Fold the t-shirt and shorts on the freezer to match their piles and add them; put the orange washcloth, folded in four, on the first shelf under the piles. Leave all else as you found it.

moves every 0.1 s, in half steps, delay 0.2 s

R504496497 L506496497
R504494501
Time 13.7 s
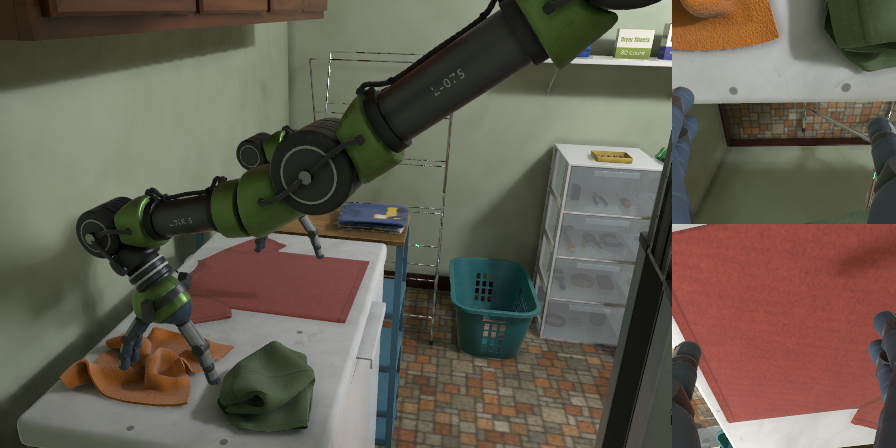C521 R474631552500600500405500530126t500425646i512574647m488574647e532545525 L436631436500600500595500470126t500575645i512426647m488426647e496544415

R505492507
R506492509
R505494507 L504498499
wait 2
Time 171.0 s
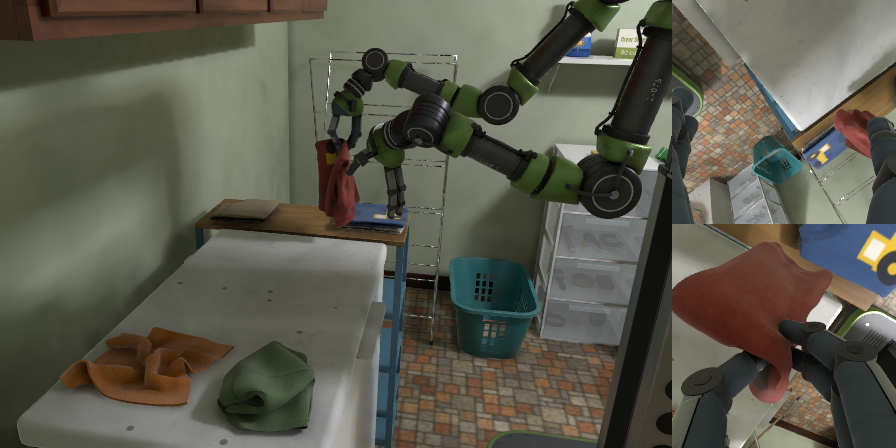C521 R506590642490599497595510531000t500491647i512504647m488503648e608557622 L520592544480589541437456564126t500575646i512426646m488426646e626574497

R490496577499532518500 L516514560528484510500
R492496578501532518500 L516514560528484510500
R490494577501532520500 L516512558528484510500
R490496577499532520500 L516512558528484510500
R490496577499532520500 L516514558528484510500
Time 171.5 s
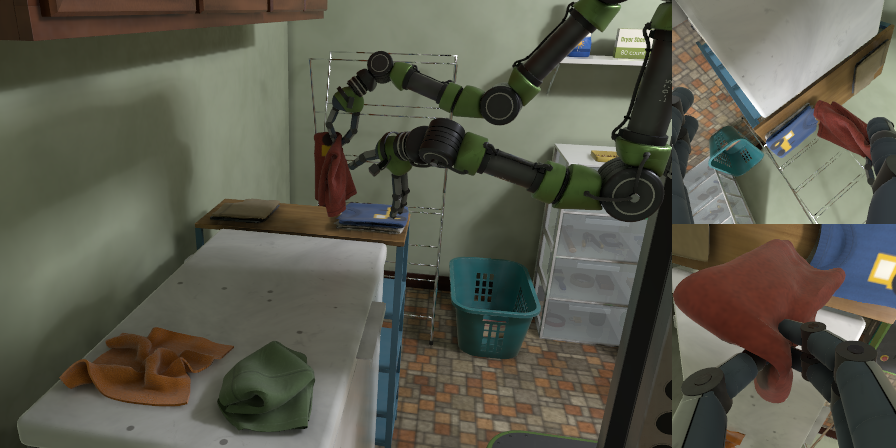C521 R502590660476597501597524505000t500491647i512504647m488503648e610557626 L523595559467575557434439543126t500575646i512426646m488426646e636575496

R492496574499532518500 L516514558528486510500
R492496562501526516500 L514512548524488508500
R496496547500520512500 L512508537517490505500
R496496527501512508500 L507504519
L503502508504496501500
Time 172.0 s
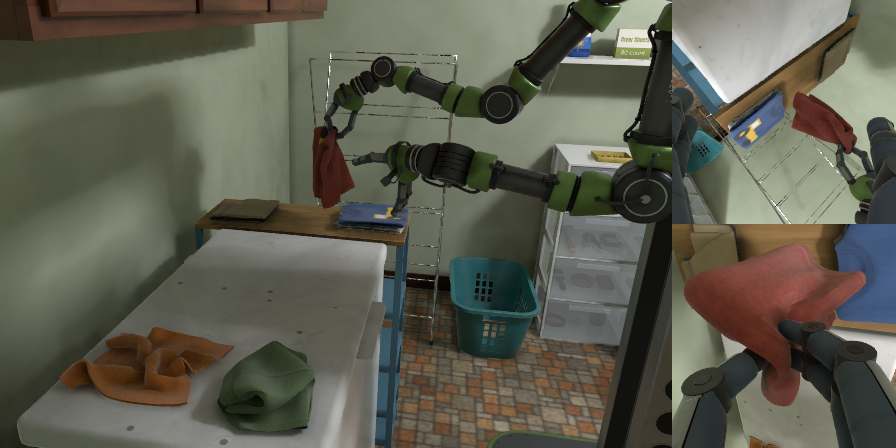C521 R500589675465593506592536485000t500491647i512504647m488503648e612557629 L525598570457563565435429525126t500575646i512426646m488426646e640575494

hold
hold
hold
hold
hold
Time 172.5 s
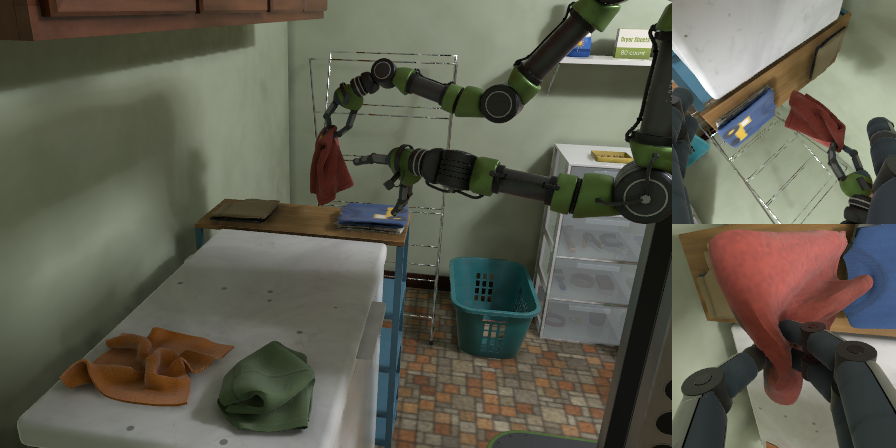C521 R499589677463593507591538482000t500491647i512504647m488503648e612557629 L526598572455560566434428522126t500575646i512426646m488426646e640575494

hold
R504496497 L501496496
hold
L503498495
hold
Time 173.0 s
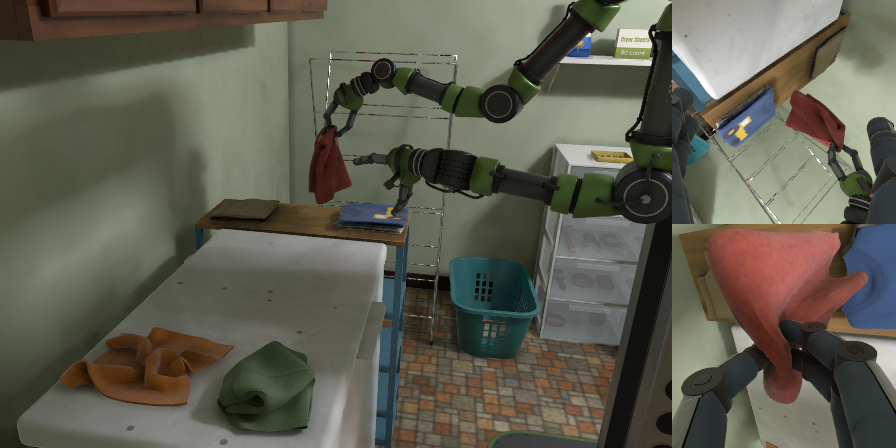C521 R499589677463593507591538482000t500491647i512504647m488503648e612557629 L525598572455560566435428522126t500575646i512426646m488426646e641575494

hold
hold
hold
hold
hold
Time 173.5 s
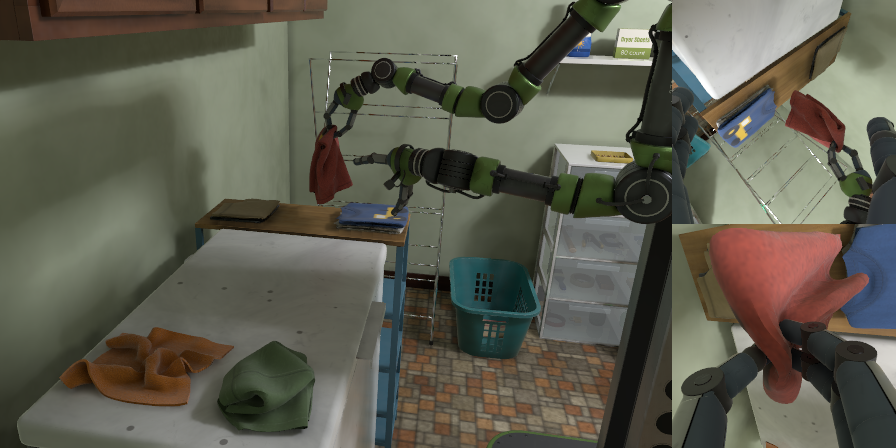C521 R499589677463593507591538482000t500491647i512504647m488503648e612557629 L526598572455560566435428522126t500575646i512426646m488426646e641575494

hold
hold
hold
hold
hold
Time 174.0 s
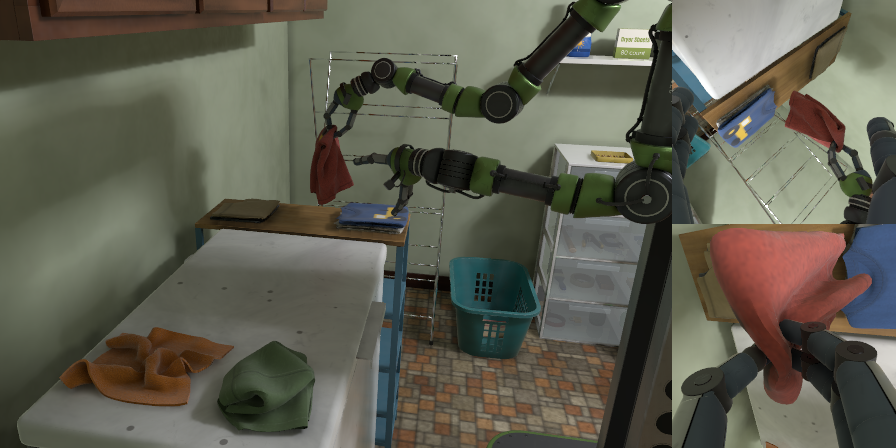C521 R499589677463593507591538482000t500491647i512504647m488503648e612557629 L526598572455560566435428522126t500575646i512426646m488426646e641575494

hold
hold
hold
hold
hold
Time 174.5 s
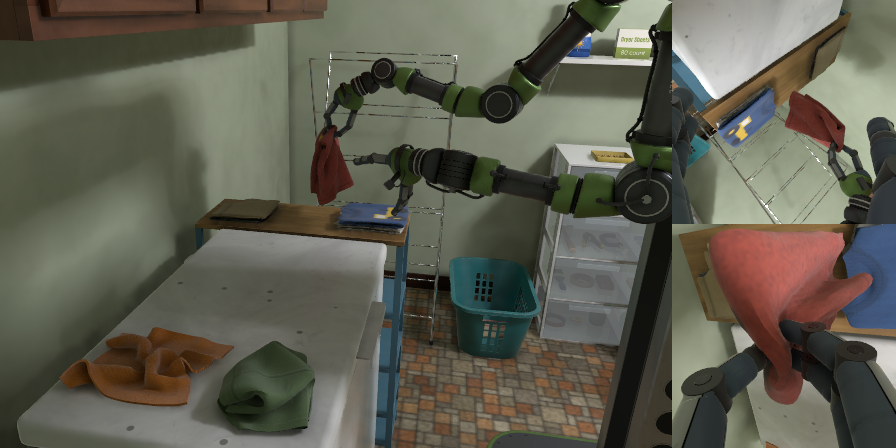C521 R499589677463593507591538482000t500491647i512504647m488503648e612557629 L526598572455560566435428522126t500575646i512426646m488426646e641575494

hold
hold
hold
hold
hold
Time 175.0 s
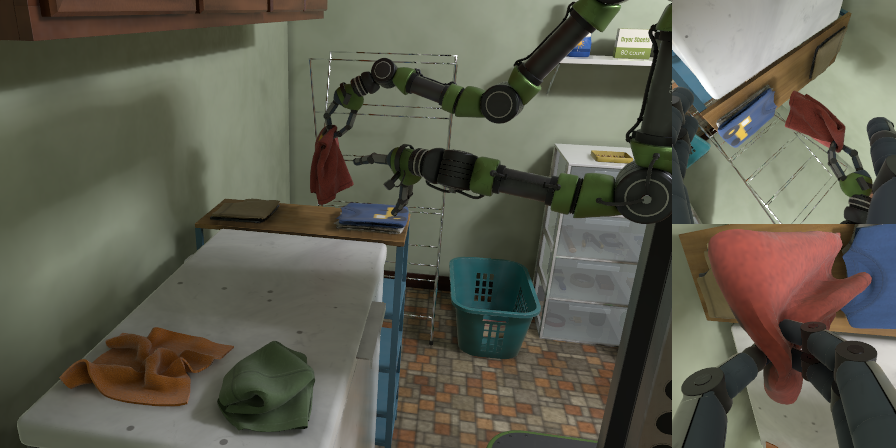C521 R499589677463593507591538482000t500491647i512504647m488503648e612557629 L526598572455560566435428522126t500575646i512426646m488426646e641575494

hold
hold
hold
hold
hold
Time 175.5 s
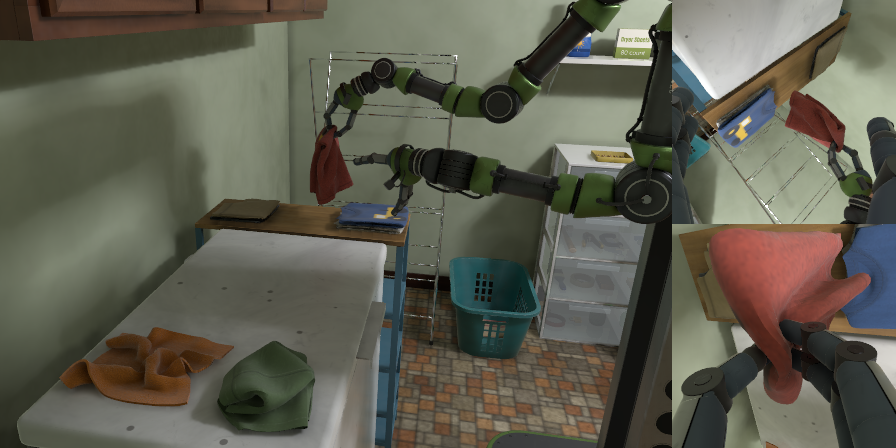C521 R499589677463593507591538482000t500491647i512504647m488503648e612557629 L526598572455560566435428522126t500575646i512426646m488426646e641575494

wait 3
R504498497501500504500
R506500497502500510500
R508502497503500518500
R510502496506500523500
R510502496506500527500
R509504494507500529500
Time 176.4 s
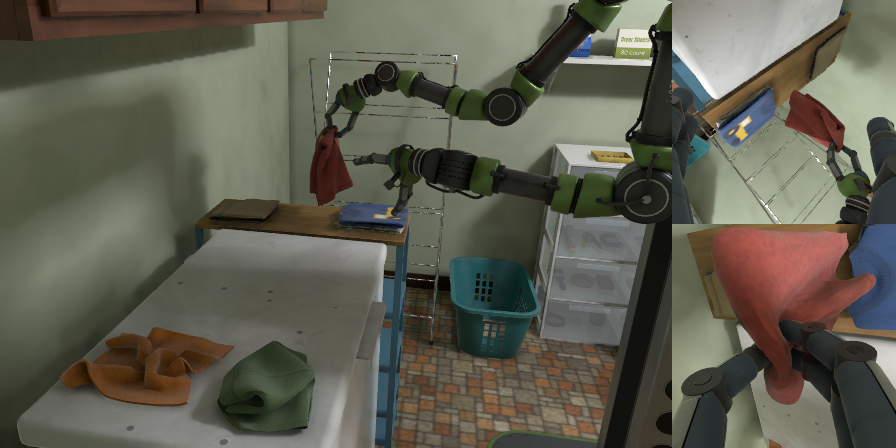C521 R500590677455589509587545482000t500491647i512504647m488503648e616560628 L526598572455560566435428522126t500575646i512426646m488426646e641575494

R507504495505500530500
R509506494506500527500
R509504494506500527500
R509504494507500529500
R509504494505500530500
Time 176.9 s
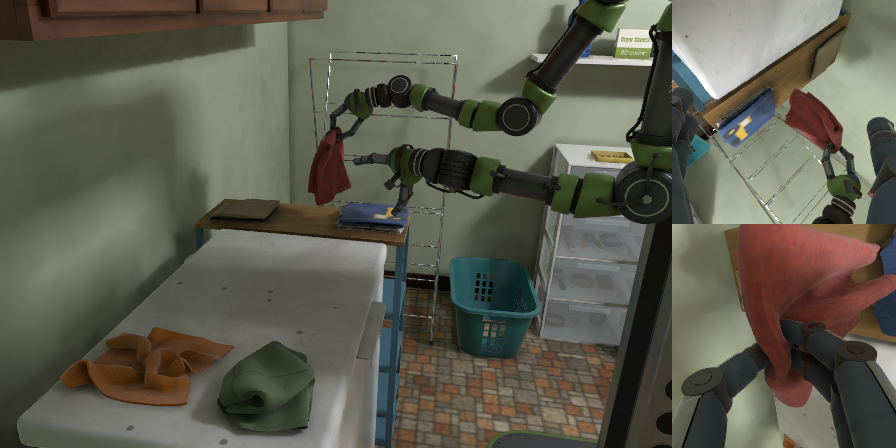C521 R501591676438577512576563485000t500491647i512504647m488503648e624565624 L526598572455560566435428522126t500575646i512426646m488426646e641575494

R510506496504500528500
R508504497504502524500
R506502499505502517500
R504498497504500512500
hold
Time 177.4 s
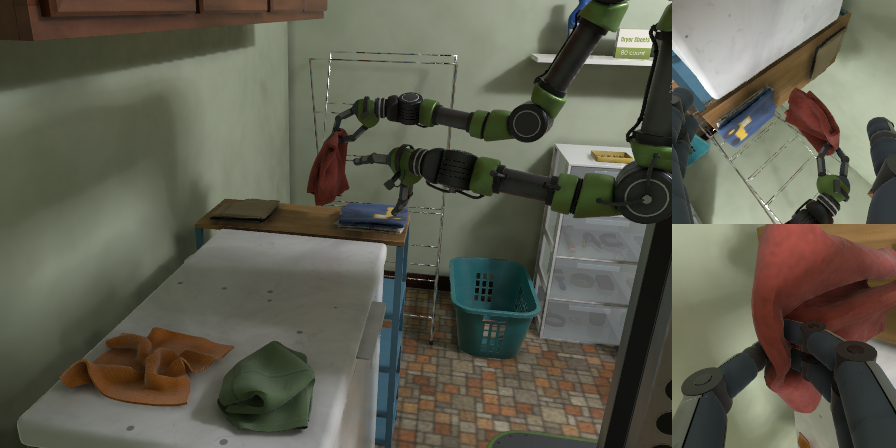C521 R502592676424564515562577487000t500491647i512504647m488503648e630568621 L526598572455560566435428522126t500575646i512426646m488426646e641575494

R504498497500500502500
hold
hold
hold
hold
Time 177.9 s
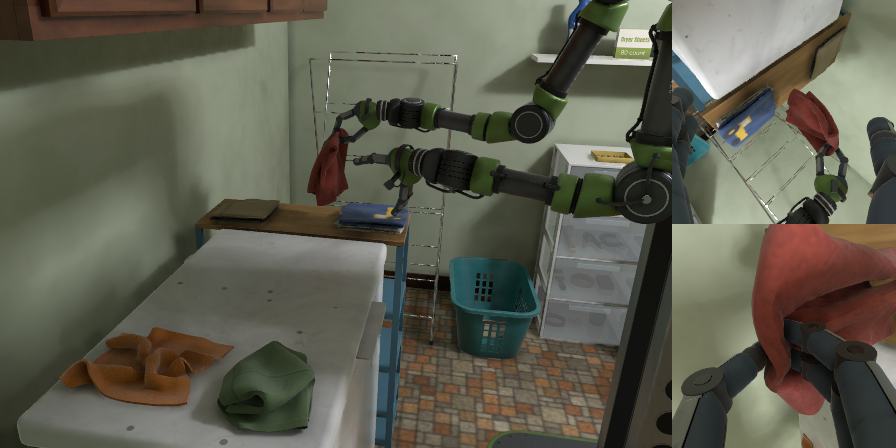C521 R502592676423562516561579488000t500491647i512504647m488503648e630568621 L526598572455560566435428522126t500575646i512426646m488426646e641575494

hold
hold
hold
hold
hold
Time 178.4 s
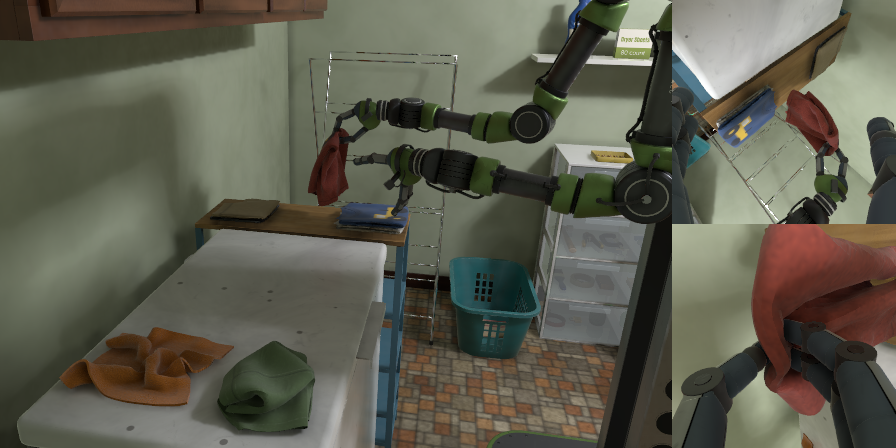C521 R502592676423562516561579488000t500491647i512504647m488503648e630568621 L526598572455560566435428522126t500575646i512426646m488426646e641575494

hold
hold
hold
hold
hold
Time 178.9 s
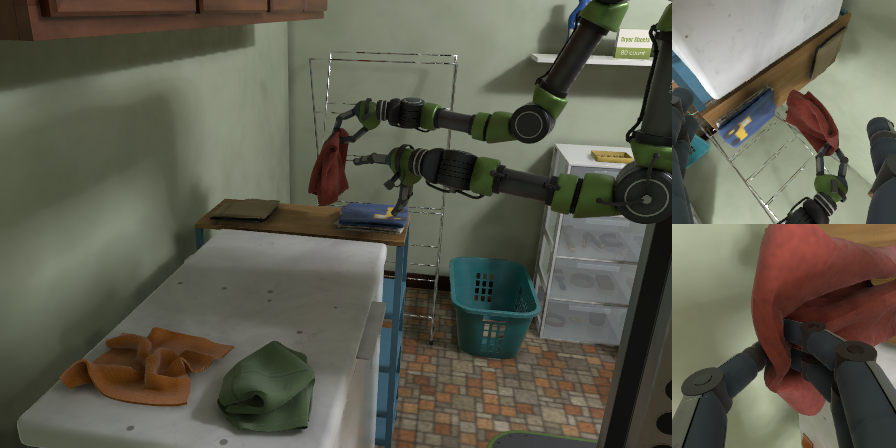C521 R502592676423562516561579488000t500491647i512504647m488503648e630568621 L526598572455560566435428522126t500575646i512426646m488426646e641575494

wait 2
R500496498499498496500
R498496498498498490500
R494494501497496482500
R492494501496496476500
R492494503496496472500
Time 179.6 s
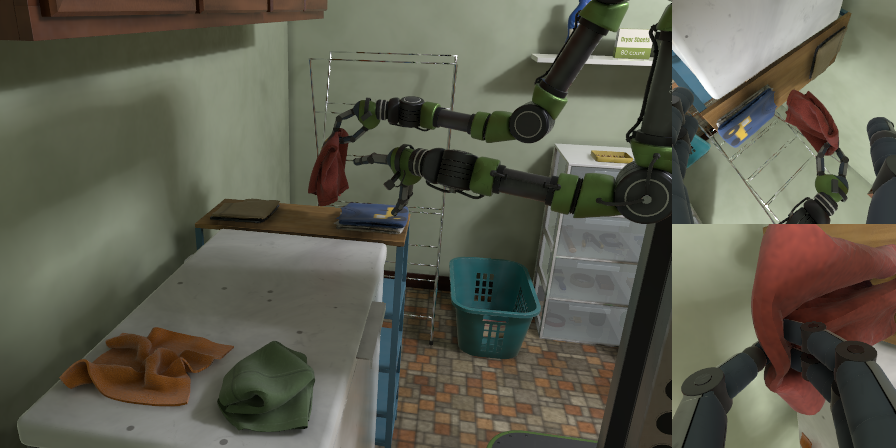C521 R502592676425565514563576488000t500491647i512504647m488503648e629567622 L526598572455560566435428522126t500575646i512426646m488426646e641575494

R492496503495496470500
R492496503495496470500
R492496501495496470500
R492494501495496470500
R492494501495496470500
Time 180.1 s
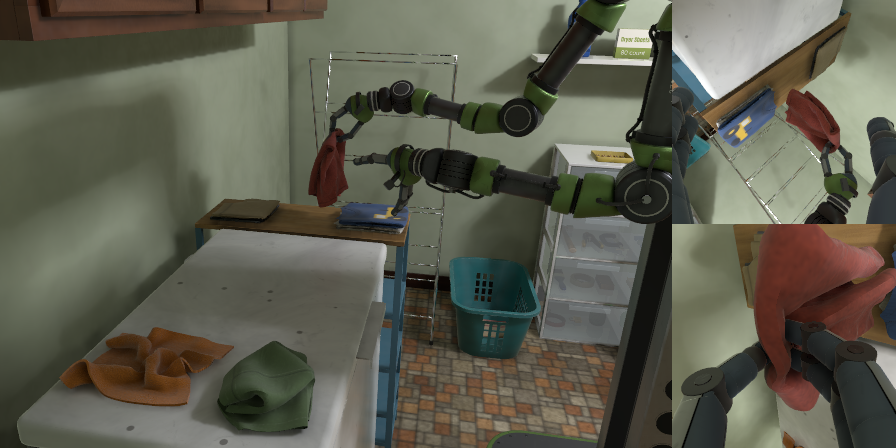C521 R500592677441581509580559488000t500491647i512504647m488503648e621563626 L526598572455560566435428522126t500575646i512426646m488426646e641575494

R492494501495496470500
R492494501495496470500
R492494501495496470500
R494494501497496470500
R494496499497496470500
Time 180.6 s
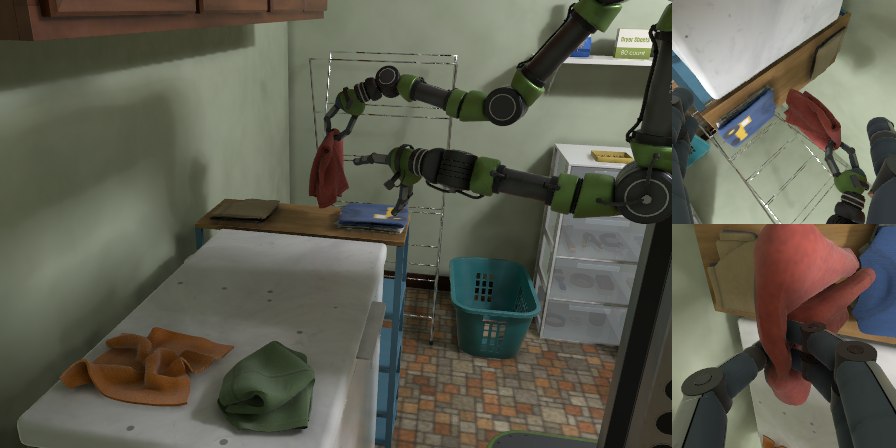C521 R498592678459591505590542488000t500491647i512504647m488503648e611556631 L526598572455560566435428522126t500575646i512426646m488426646e641575494

R494496499497496470500t500520490i500485493m500485493
R492496499497496470500t500518491i500487494m500486493 L502498498
R492496499497494470500t500517492i500488494m500487494
R494496499497494470500t500515493i500489495m500489495
R494496499497494472500t500517492i500488494m500487494
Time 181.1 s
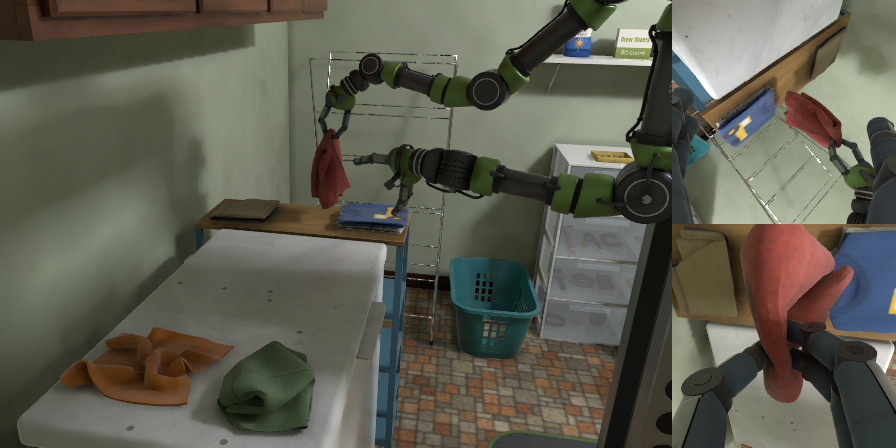C521 R496592678480598502598520491000t500491647i512504648m488503648e600545635 L526598572455560566435428522126t500575646i512426646m488426646e641575494

R496496499498496476500t500518491i500486493m500486493
R498496498499498482500t500520490i500485493m500485493
Rt500518491i500486493m500486493
R502496498499500496500t500513495i500490496m500490496
Rt500512495i500491496m500491496
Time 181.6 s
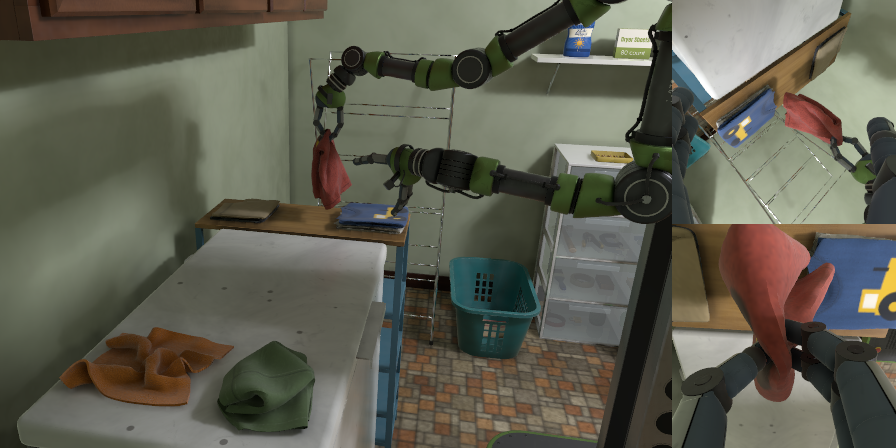C521 R495592678499600500600501494000t500491647i512504648m488503648e591534638 L526598572455560566435428522126t500575646i512426646m488426646e641575494

hold
hold
hold
hold
hold
hold
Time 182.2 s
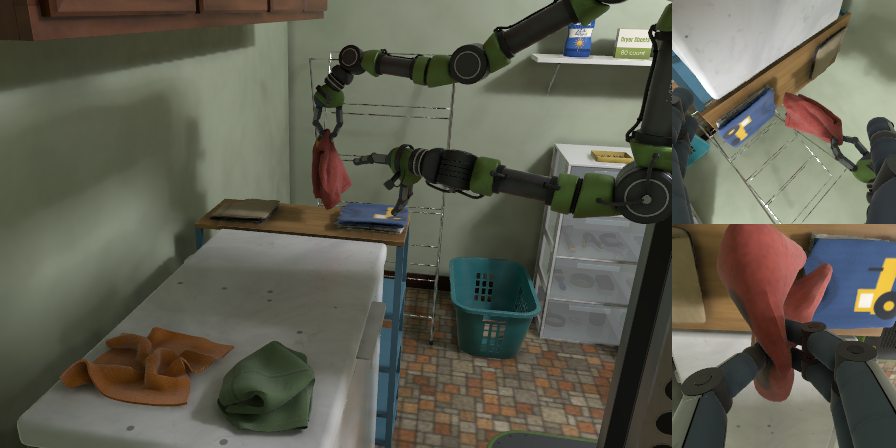C521 R495592678500600500600500494000t500491647i512504648m488503648e591533638 L526598572455560566435428522126t500575646i512426646m488426646e641575494

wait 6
Rt500514494i500490495m500489495
Rt500516492i500488494m500488494
Rt500517492m500487494
hold
hold
hold
hold
B500501500
B502507500
B504516500
B507528500
B509538500
B512548500
B514555500
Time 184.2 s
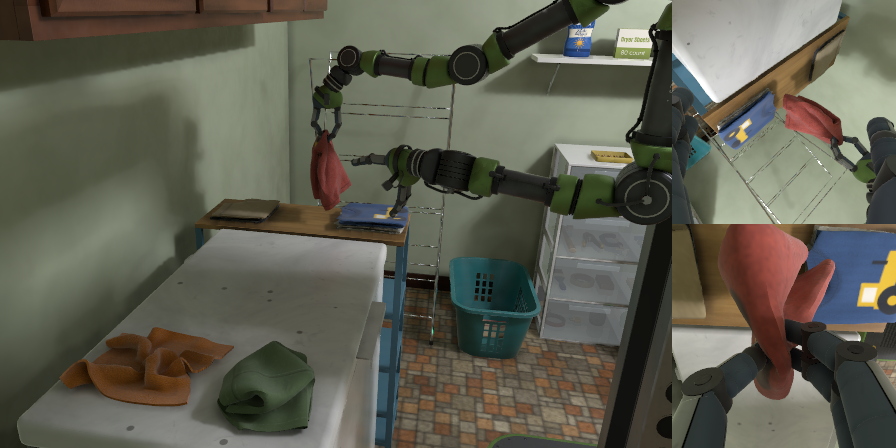C521 R491592670499600499600501494000t500491647i512504648m488503648e586533628 L522598564455561565435428522126t500575646i512426646m488426646e636575484

B515561500
B516564499
B517567499
B518568500
B517568500
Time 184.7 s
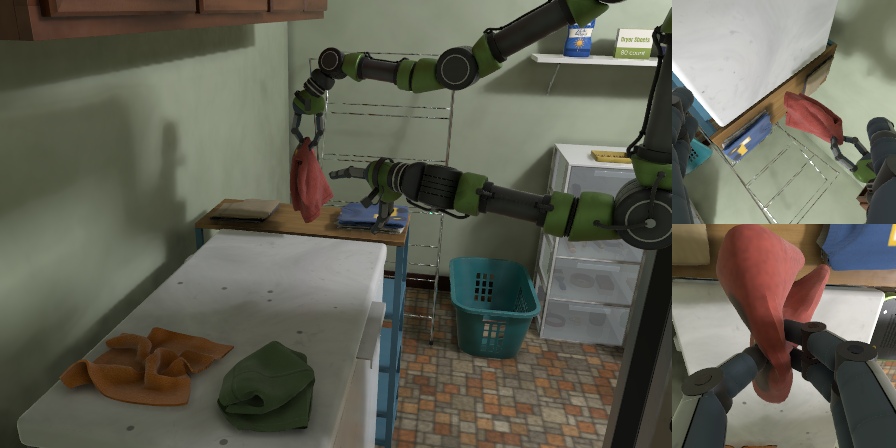C521 R477592639500600500600500494000t500491647i512504648m488503648e573533599 L507598533455560566435428522126t500575646i512426646m488426646e622575455

B516565500
B515561500
B514555500
B512547500
R507498505500500500500 B509538500
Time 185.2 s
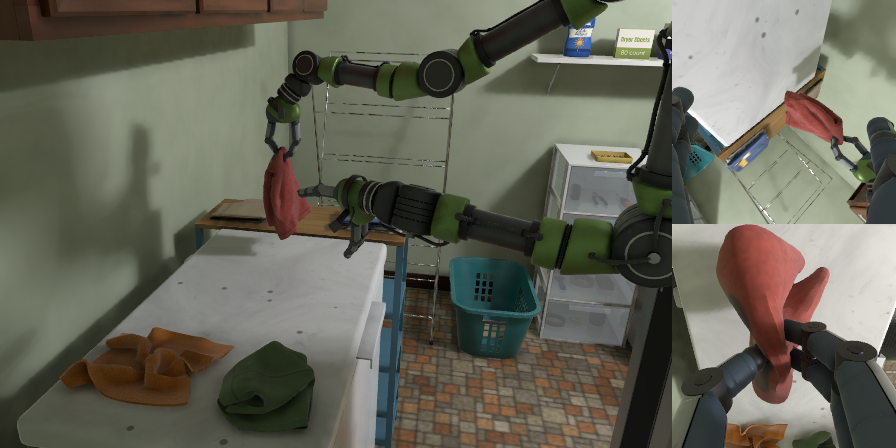C521 R462591608500600500600500494000t500491647i512504648m488503648e558533569 L493598502455560566435428522126t500575646i512426646m488426646e608575424

B507529500
B505518500
B502508500
hold
hold
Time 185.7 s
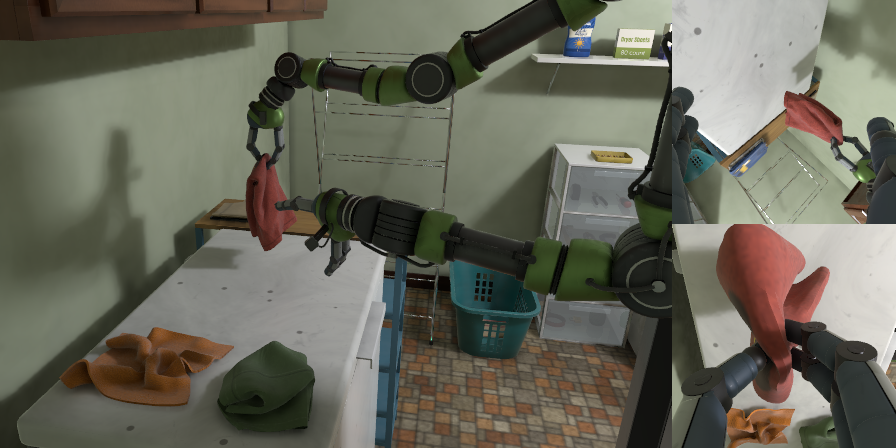C521 R456591596500600500600500494000t500491647i512504648m488503648e552533556 L487598489455560566435428522126t500575646i512426646m488426646e602575412

R504498501
hold
hold
hold
hold
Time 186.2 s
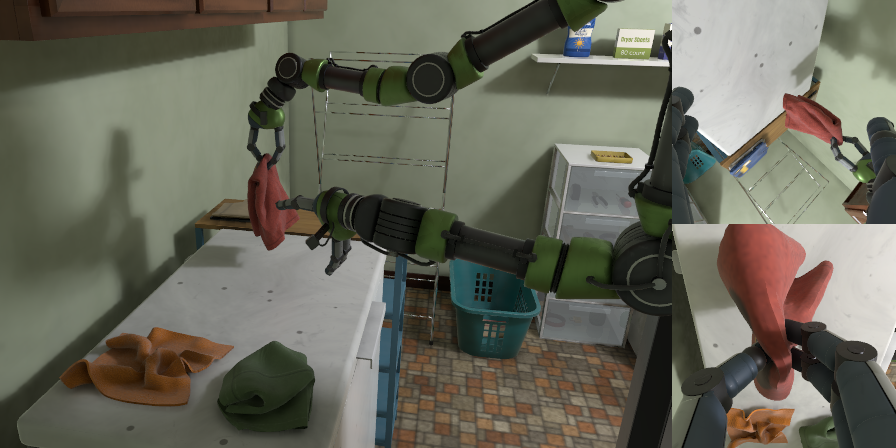C521 R457592597500600500600500494000t500491647i512504648m488503648e552533557 L487598491455560566435428522126t500575646i512426646m488426646e602575412

hold
hold
hold
hold
hold
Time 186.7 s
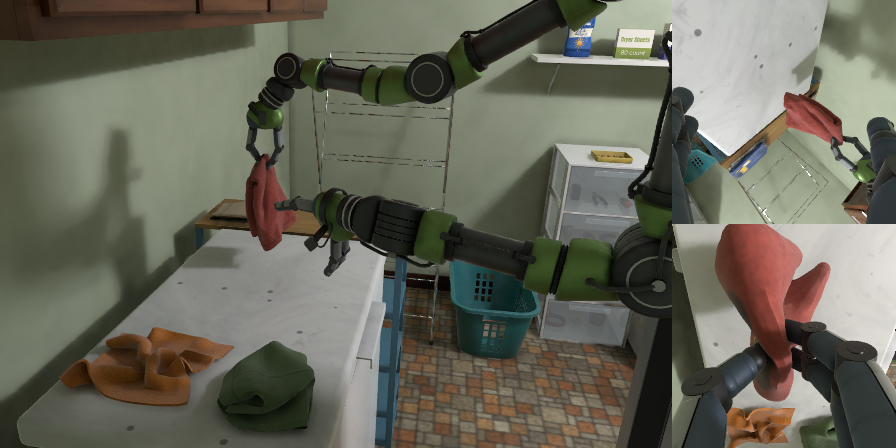C521 R457592597500600500600500494000t500491647i512504648m488503648e552533556 L487598490455560566435428522126t500575646i512426646m488426646e602575412

hold
hold
hold
hold
hold
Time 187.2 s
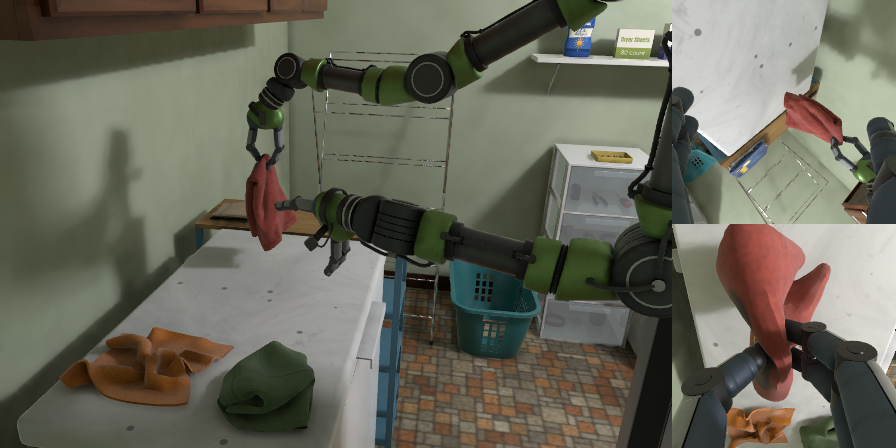C521 R457592597500600500600500494000t500491647i512504648m488503648e552533556 L487598490455560566435428522126t500575646i512426646m488426646e602575412

hold
hold
hold
hold
hold
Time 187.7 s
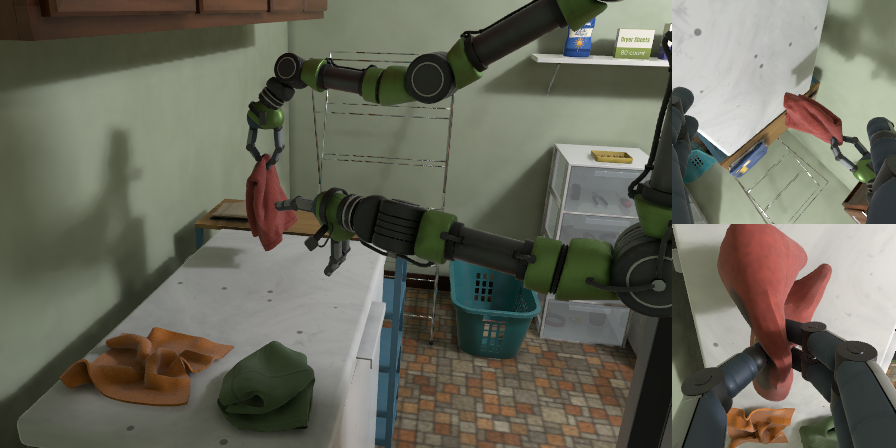C521 R457592597500600500600500494000t500491647i512504648m488503648e552533556 L487598490455560566435428522126t500575646i512426646m488426646e602575412

hold
hold
hold
hold
R509508494
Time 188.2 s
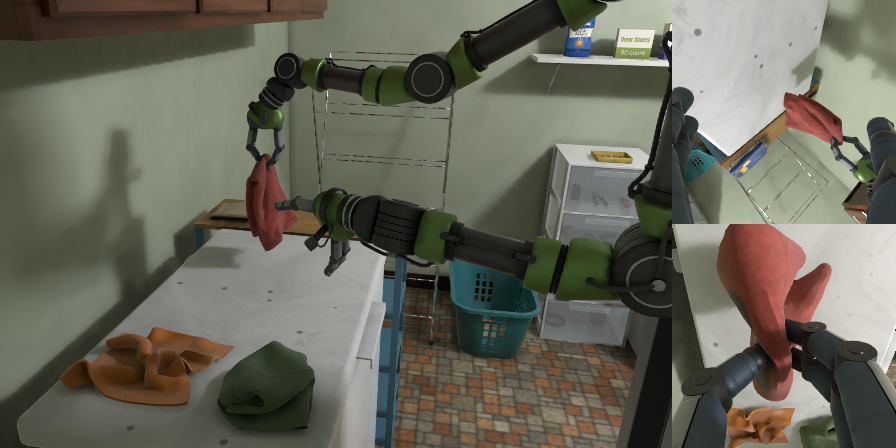C521 R457592597500600500600500494000t500491647i512504648m488503648e552533556 L487598490455560566435428522126t500575646i512426646m488426646e602575412

R517522493500500502500
R529542489501500504500
R539554488501500506500
R548560484501500508500
R556556483502500510500
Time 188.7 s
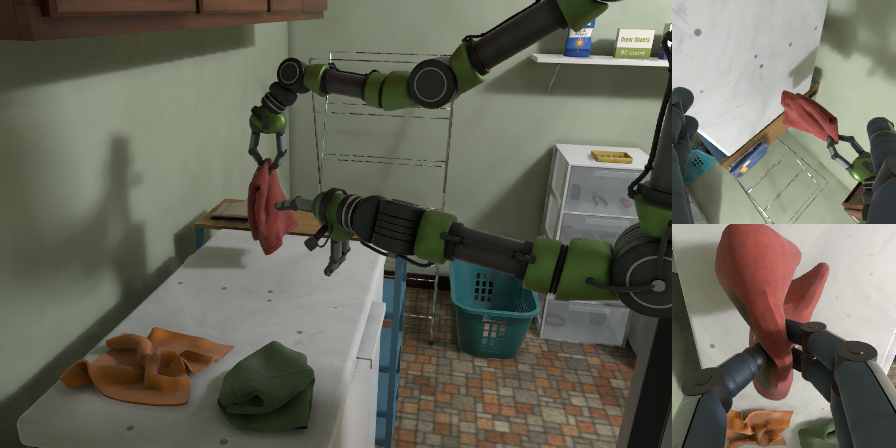C521 R460598595498600500600502494000t500491647i512504648m488503648e557540555 L487598490455560566435428522126t500575646i512426646m488426646e602575412

R560552480502500512500t500519491i500485493m500485493
R562550480500500512500t500522489i500483492m500483492
R564550480500500512500t500524487i500482491m500481490
R564550482502500512500t500526485i500480489m500479489
R564552482502500512500t500529483i500478488m500478487
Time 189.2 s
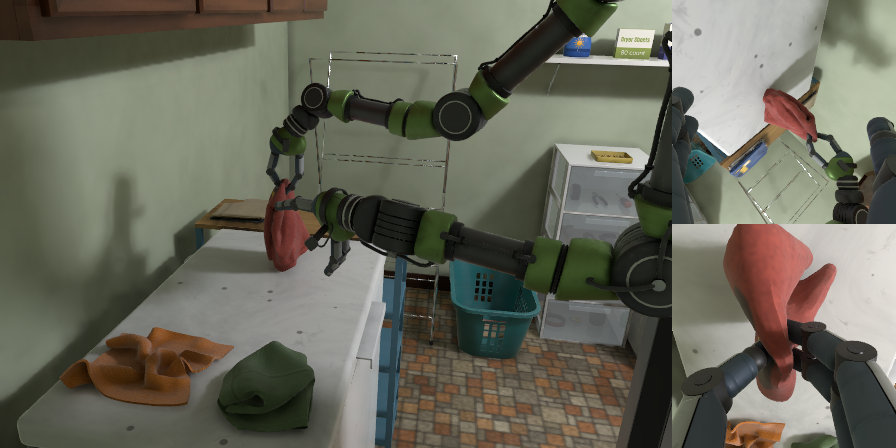C521 R471609592491600501599510494000t500491647i512504648m488503648e572556549 L487598490455560566435428522126t500575646i512426646m488426646e602575412

R564550484502502514500t500530482i500477487m500477487
R564550484500502514500
R565550485501504516500
R565550485501504516500t500525486i500481490m500481490
R566550485501504516500t500519491i500486493m500486493
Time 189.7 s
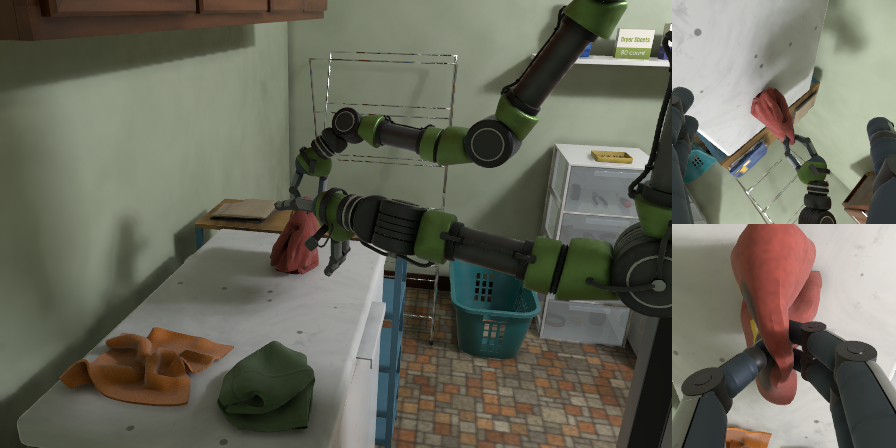C521 R486621589479598502598521493000t500491647i512504647m488503648e589566541 L487598490455560566435428522126t500575646i512426646m488426646e602575412

R565550485503502516500t500516492i500488494m500488494
R565550485503504516500
R564552484503504518500
R565550485501504520500
R566552485503504520500
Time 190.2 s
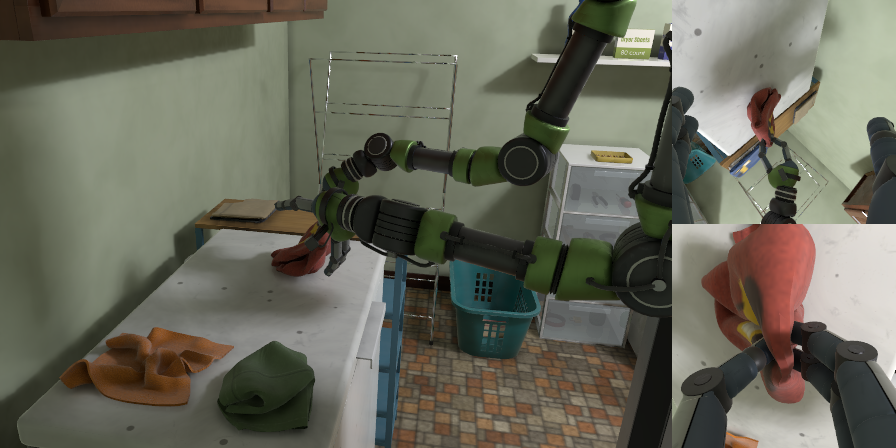C521 R499633586468595504594533490000t500491647i512504647m488503648e605573533 L487598490455560566435428522126t500575646i512426646m488426646e602575412

R565550487503504520500
R555542487503504518500
R541532491502504514500
R523518494501502508500
hold
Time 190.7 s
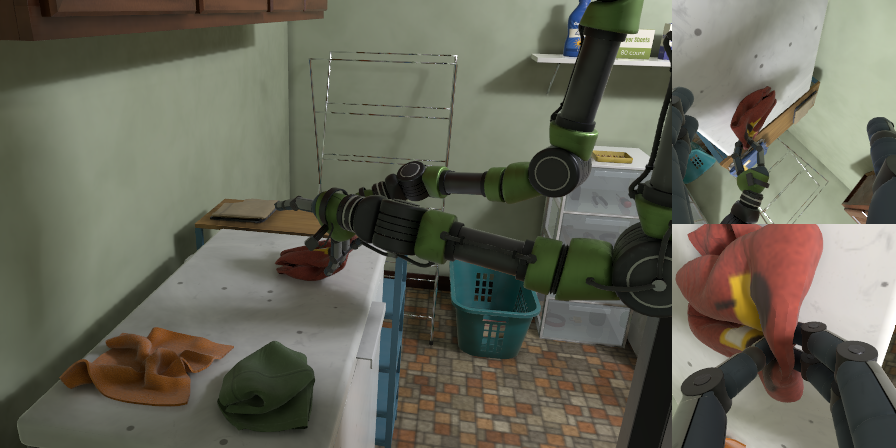C521 R512643583455589506588546488000t500491647i512504647m488503648e616575526 L487598490455560566435428522126t500575646i512426646m488426646e602575412

hold
hold
hold
R504498497
hold
